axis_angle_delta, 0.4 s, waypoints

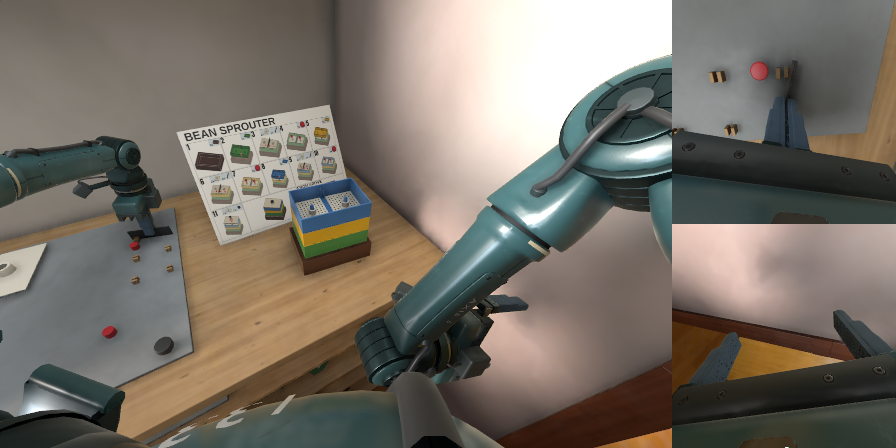R 352 -170 93, 48 -82 -33, 38 -15 91, 110. L 452 607 35, -7 13 -99, 89 46 0, 1. Base. Camera 110 22 487, 72 19 -67, 26 -97 0

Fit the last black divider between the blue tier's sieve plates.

left position: 0.2 -1.3 9.6; rotation: -0.04 0.12 -0.99 2.9; gripper: 0.0
base: 0.0 0.0 0.0
